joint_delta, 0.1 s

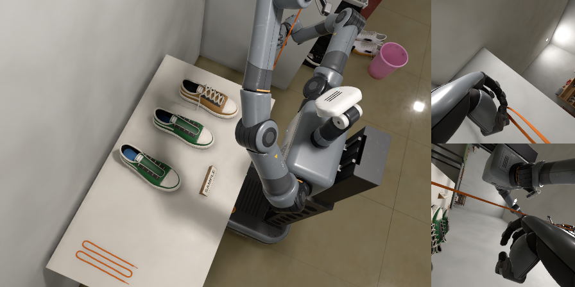R joints 42 112 -108 95 31 109 -33, 357 -448 245, 79 61 -7, -50 70 51, 4, tips 18 32 108, 25 60 109, 6 44 75, -13 40 67. L joints 139 24 -65 48 -6 37 130, 277 -307 880, 0 -86 -51, 26 49 -83, 0, tips 17 -39 108, 24 -50 110, 6 -45 63, -14 -43 56. Torso joints 657. Base. Camera 324 526 1452, 3 -35 -93, -92 -38 11

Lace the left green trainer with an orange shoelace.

R500500500500500499500501t500500500i500500501m500500500r500500500 L500500500500500500500500t501493496i500508495m500500501r500500500 B500500500
